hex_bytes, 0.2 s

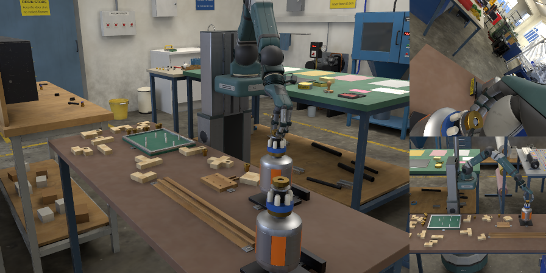R 220 329 1123, -11 99 -2, 19 0 -98, 26, tips 9 25 124, 22 64 125, 4 67 125. Base. Camera 569, -1 29 96, 100 2 0

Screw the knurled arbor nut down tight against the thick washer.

7F57FE8008178A08DFE2881F80D7FC8008008007FE7F77F2800800800
